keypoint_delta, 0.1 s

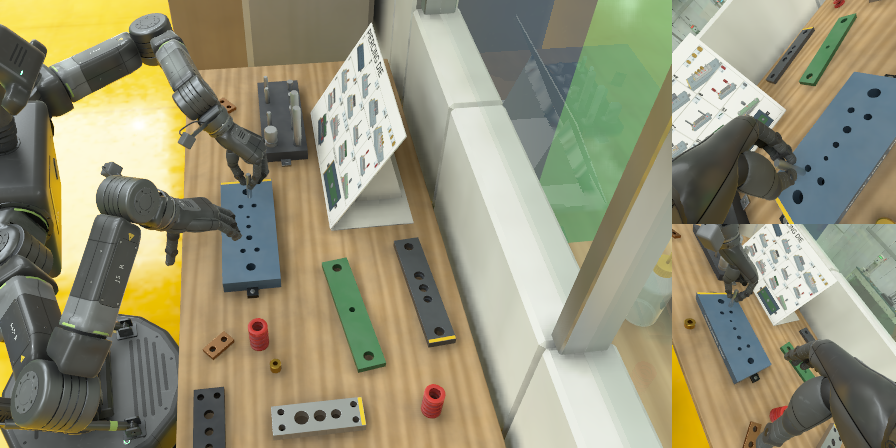R -233 941 805, 0 100 1, 76 0 64, 96, tips 15 -12 123, 21 106 124, 4 106 125, -13 107 122, -28 104 102. L -177 1061 1089, 0 100 0, -97 0 25, 3, tips 16 -35 124, 24 -53 125, 7 -54 125, -10 -43 56, -22 -42 51. Base. Camera 1163, 1 74 67, 100 -1 0

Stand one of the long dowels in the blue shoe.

R500499501t500500500 L506512491505501499496500501t500492498i499504499m500505497r500501500l501501501
